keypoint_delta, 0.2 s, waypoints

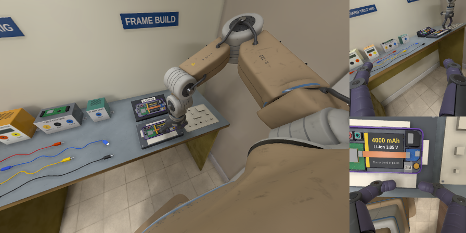R -6 469 361, -10 97 24, 93 0 37, 36, tips 0 -27 131, 0 25 131. L -474 352 -253, 12 7 99, 96 25 -14, 126, tips 0 75 146, 0 -74 147. Base. Head -37 45. Camera 1332, 0 71 70, 100 0 0

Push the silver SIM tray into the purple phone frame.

R505490482482489530491489533t500498500i500503500 L500500500500500500500500500 B500500500 E501500
